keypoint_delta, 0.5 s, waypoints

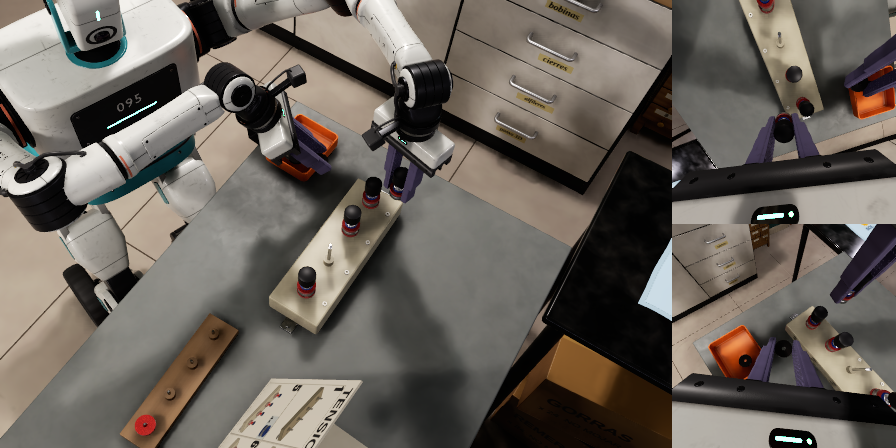R 36 1019 741, 56 82 12, 21 -1 -98, 31. L 171 991 666, 0 100 0, -70 0 71, 29. Base. Camera 1135, 5 86 51, 100 -6 0

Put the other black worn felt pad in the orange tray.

R498515584463500531469500601 L500500500521500479480500521 B500500500
